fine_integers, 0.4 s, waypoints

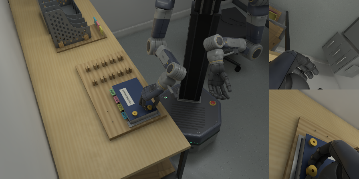R 481 -230 841, 0 0 -100, 31 -95 1, 19, tips 15 30 124, 24 63 125, 6 64 125, -10 42 56, -22 42 51. L 460 103 979, 94 34 2, -4 6 100, 30, tips 15 -24 124, 21 -69 126, 4 -69 125, -13 -70 122, -28 -72 109. Base. Camera 1238 -129 1843, -64 -15 -75, -18 98 -3
48095,-23042,84146,30976,4923,65,1851,1510,3019,12409,2439,6328,12522,579,6413,12467,-1008,4230,5627,-2180,4164,5108,45964,10337,97929,9546,14695,14225,2983,1517,-2425,12446,2097,-6904,12558,402,-6910,12531,-1253,-6983,12169,-2756,-7162,10895,0,0,0

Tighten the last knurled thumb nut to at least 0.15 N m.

47949,-23133,84195,28816,12466,-50,2905,1530,2476,12426,2428,6963,12531,580,6933,12477,-1005,4124,5822,-2161,4063,5309,45893,10308,97973,9549,14686,14234,2993,1528,-2404,12448,2093,-6885,12555,405,-6916,12528,-1249,-6952,12165,-2765,-7175,10897,-12,1,1
